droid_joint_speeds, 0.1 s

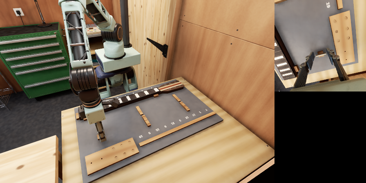R joints 44 44 23 94 -22 46 -98, 502 -249 48, 0 0 -100, 100 -6 0, 52. Torso joints 397. Base. Camera 879 -261 561, -69 35 -64, 46 89 -1

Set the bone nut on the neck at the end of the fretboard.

[0.00, 0.00, 0.00, 0.00, 0.00, 0.00, 0.00, 0.73, 0.000, 0.000, 0.000, 0.00]
